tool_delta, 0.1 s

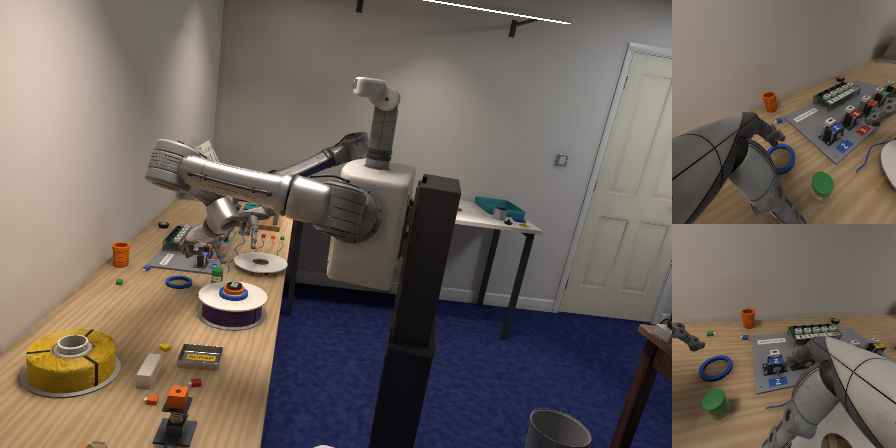R -262 591 1688, -19 89 -42, -87 5 49, 104, tips 9 -10 133, 26 111 135, 7 113 135, -11 43 72. L -334 593 1513, 16 89 43, 97 -5 -25, 104, tips 9 10 133, 26 -112 135, 7 -113 135, -11 -44 71. Base. Camera 1513, 4 27 96, 99 -14 0

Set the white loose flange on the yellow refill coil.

R450502474498499504499t500500501i500501500r500500500 L548506524499500504500t500500500i500500500m500500500r500500499 B500500500
